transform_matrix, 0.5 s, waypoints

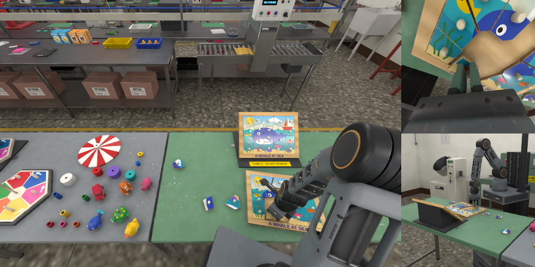R 339 -3 50, 0 0 -100, 88 -47 0, 11. Base. Camera 14 197 776, 63 26 -74, 38 -92 0
matrix: 0.468 0.884 -0.001 0.339 0.884 -0.468 -0.001 -0.003 -0.001 -0.001 -1.000 0.050; gripper: 0.011
base: 0.000 0.000 0.000

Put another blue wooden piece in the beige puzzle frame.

matrix: 0.468 0.884 0.001 0.338 0.884 -0.468 -0.001 -0.002 -0.001 0.001 -1.000 0.036; gripper: 0.000
